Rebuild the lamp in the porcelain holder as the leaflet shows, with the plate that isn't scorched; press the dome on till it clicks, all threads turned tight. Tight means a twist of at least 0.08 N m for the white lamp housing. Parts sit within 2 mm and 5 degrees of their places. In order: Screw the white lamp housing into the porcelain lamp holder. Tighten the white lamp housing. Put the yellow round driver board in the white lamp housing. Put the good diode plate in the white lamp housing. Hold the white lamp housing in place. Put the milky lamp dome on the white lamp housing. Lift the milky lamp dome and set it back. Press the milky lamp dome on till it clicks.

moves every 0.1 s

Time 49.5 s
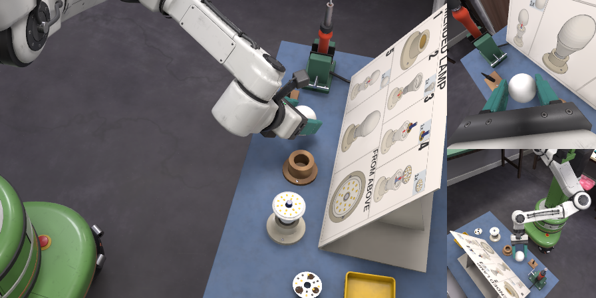C554 R541762459557569545562500421056e457698495

R491472459498515503500
R492477457498518502500
R493482457499519502500e509489501
R494484458499519501500
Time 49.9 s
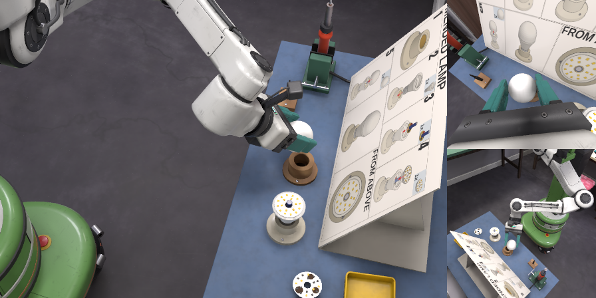C554 R537753441564571528539501408056e461691497

R495485459499518500500
R495486458499518499500
R494487456499518498500
R493488455500518498500e516498493
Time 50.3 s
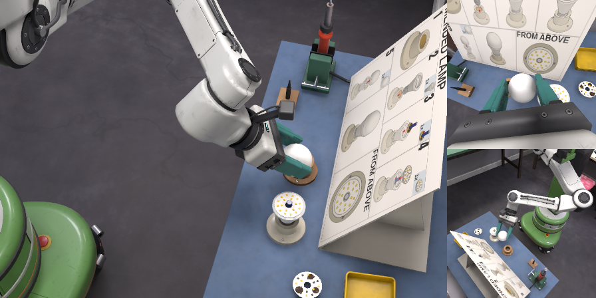C554 R535747423570570509514499401056e467687496

R493491456500516497500
R493496459500514497500
R494505468500510497500
R497511480500506498500
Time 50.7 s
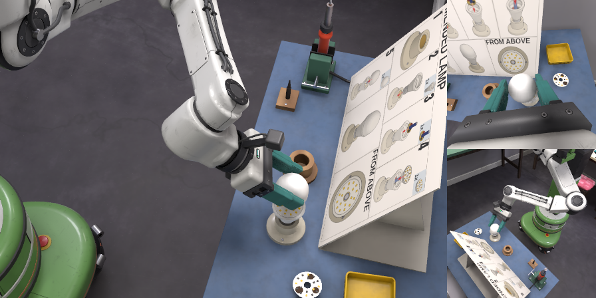C554 R533747408574567497496500400056e474689491

R498509491500503499500
hold
hold
hold
R500503501
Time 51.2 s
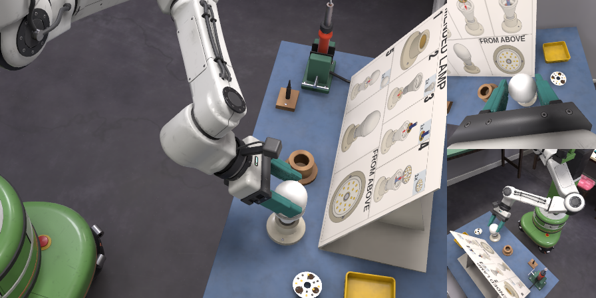C554 R532749406574567495494500400056e475691490

R500506501
R500507500
R499506500
R499505500
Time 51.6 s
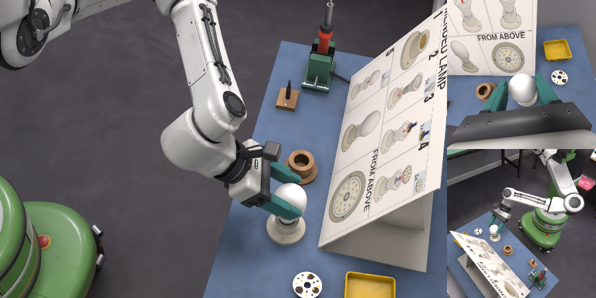C554 R532751407574567495494500400056e474692489

R500504500500500500510
R500503500500500500509
R500502500
hold
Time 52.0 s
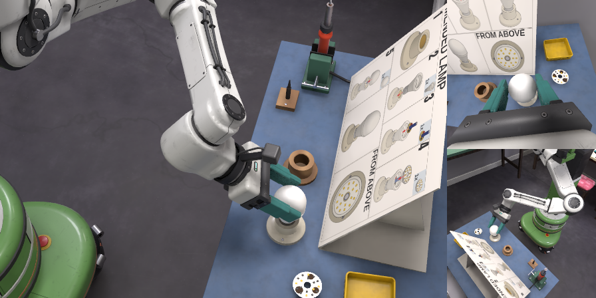C554 R532753407574567495494500400061e474693489

hold
hold
hold
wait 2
R500492500500500500463
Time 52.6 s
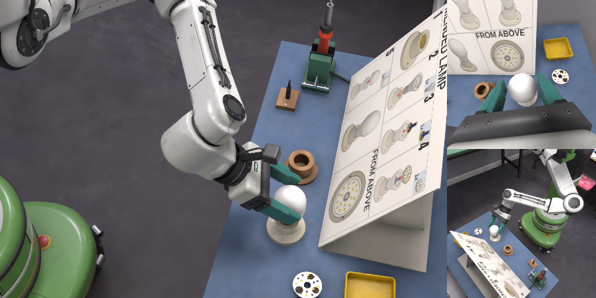C554 R532753407574567495494500400061e474693489

R500484500e501495502
R499480500
R499481500
R500487500
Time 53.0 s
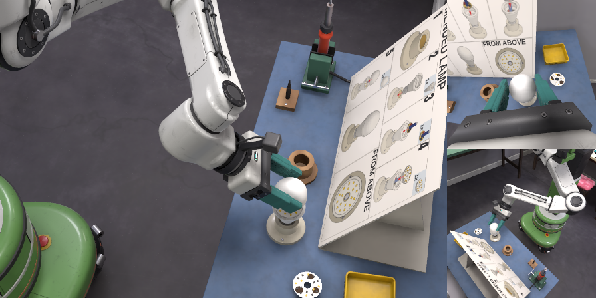C554 R532745407574567495494500400055e475690490

R500494500
R501499500
R500503500
R500505500
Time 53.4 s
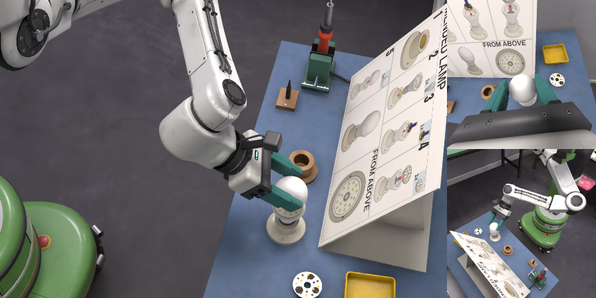C554 R532745407574567495494500400054e475689490

R500506500
R500506500
R499506500
R500504500
